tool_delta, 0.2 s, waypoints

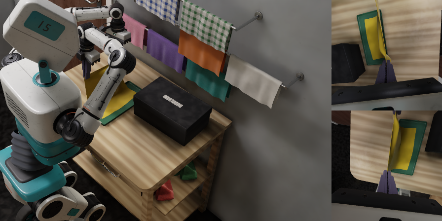R -279 1296 1539, -7 100 6, 74 9 -67, 2. L -137 1322 1698, 6 99 -15, -74 14 66, 3. Base. Camera 1480, 5 70 72, 100 -7 0

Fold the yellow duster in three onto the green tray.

R499512499501501501498 L500490501497501500502 B500500500
